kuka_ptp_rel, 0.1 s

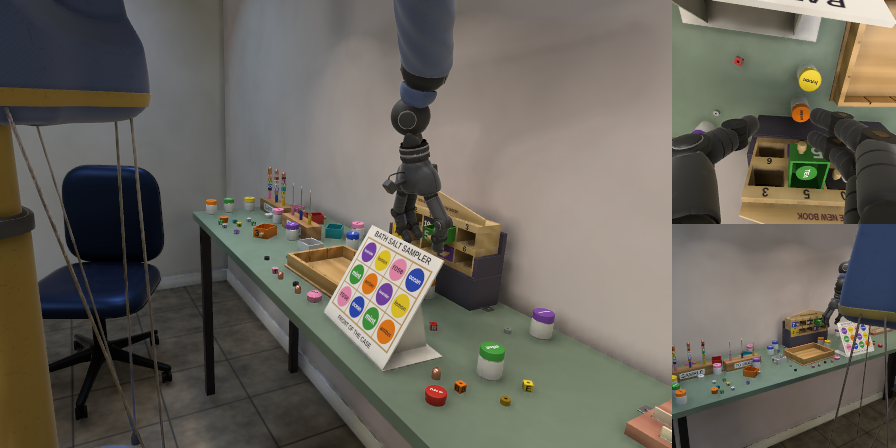R joints 87 97 -117 119 -52 -24 42, 457 -678 164, 22 -11 -97, 45 89 0, 59, tips 0 -42 177, 15 40 178, -15 40 178. Torso joints 922. Base. Camera -454 -1041 442, 81 53 -26, 55 -83 4

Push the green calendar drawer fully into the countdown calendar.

PTP_REL {A1 -0.01, A2 -0.41, A3 0.22, A4 -0.77, A5 -0.05, A6 0.46, A7 -0.16}
GRIP(59.2)
SET_base({forward 0.1, left 0.0, turn_left 0.05})
